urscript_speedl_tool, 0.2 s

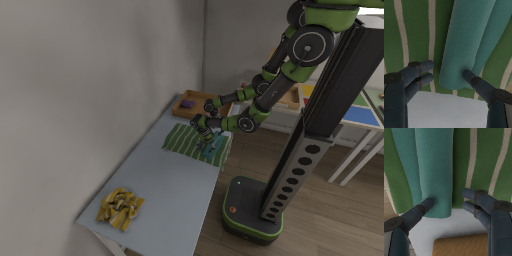R 168 922 998, -5 100 2, -93 -5 36, 43, tips 0 -30 146, 12 30 146, -12 30 147. L 88 922 830, -4 100 2, 93 5 -36, 44, tips 0 31 146, 12 -30 147, -12 -30 147. Base. Camera 1760, 0 66 75, 100 0 0

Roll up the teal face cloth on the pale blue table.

speedl(in_tool([0.000, -0.008, 0.028, 0.52, 0.03, 0.00]), a=5) # right
rq_move(168) # right
set_thumb([0.000, 0.000, 0.000]) # right
set_index([0.000, 0.000, 0.000]) # right
set_middle([0.000, 0.000, 0.000]) # right
speedl(in_tool([0.003, 0.008, 0.026, -0.48, 0.00, 0.00]), a=5) # left
rq_move(165) # left
set_thumb([0.000, 0.000, 0.000]) # left
set_index([0.000, 0.000, 0.000]) # left
set_middle([0.000, 0.000, 0.000]) # left
set_base([0.000, 0.000, 0.00])
